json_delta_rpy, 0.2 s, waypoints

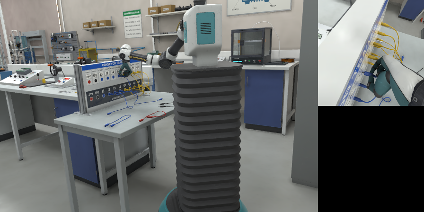R 475 -591 986, 55 4 -83, -59 -68 -42, 0, tips 16 36 106, 19 56 109, 7 45 63, -10 43 56, -22 42 51. Base. Camera 321 1455 1256, -6 -97 -25, -100 7 -6

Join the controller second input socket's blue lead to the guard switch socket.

{"arm": {"position": {"x": 3.4, "y": -4.0, "z": 2.0}, "rotation": {"roll": -0.3, "pitch": 0.3, "yaw": 0.2}, "grip": 0.01, "thumb": {"thumb_x": 6.0, "thumb_y": 27.0, "thumb_z": -19.5}, "index": {"index_x": 6.0, "index_y": -24.5, "index_z": -20.5}, "middle": {"middle_x": 0.0, "middle_y": 0.0, "middle_z": 0.6}, "ring": {"ring_x": -0.1, "ring_y": 0.1, "ring_z": 0.5}, "little": {"little_x": 0.7, "little_y": 0.0, "little_z": 0.6}}, "base": {"forward": -0.1, "left": 0.3, "turn_left": 0.0}}
